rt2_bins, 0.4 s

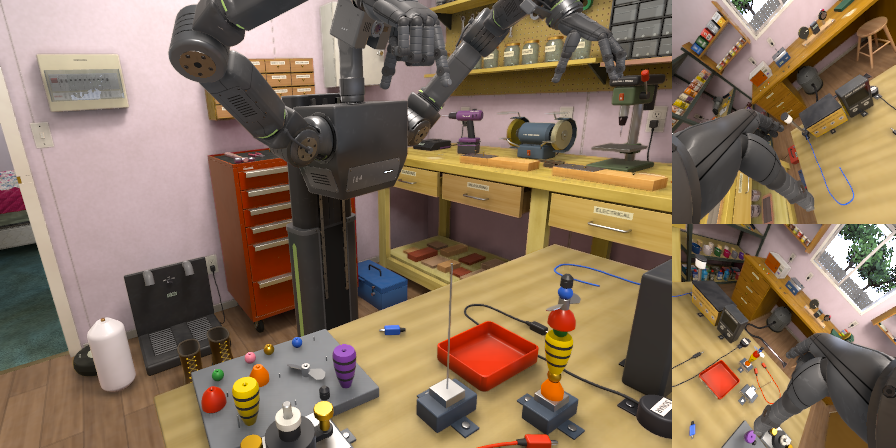R 498 -312 430, -2 5 -100, 100 1 -2, 60, tips 13 -11 103, 13 88 104, 5 37 63, -8 34 55, -18 33 50. L 552 134 426, 0 0 -100, -100 0 0, 81, tips 13 10 103, 18 -89 104, 3 -90 105, -11 -90 102, -24 -88 86. Base. Camera 852 -763 419, -72 62 -31, 66 75 -5

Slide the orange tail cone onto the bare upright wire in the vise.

0 119 79 75 170 128 103 65 128 128 128 128 128 128 128 128 128 128 128 128 128 128 128 128 127 128 128 128 128 0 128 128 128 128 128 128 128 128 128 128 128 128 128 128 128 128 128 128
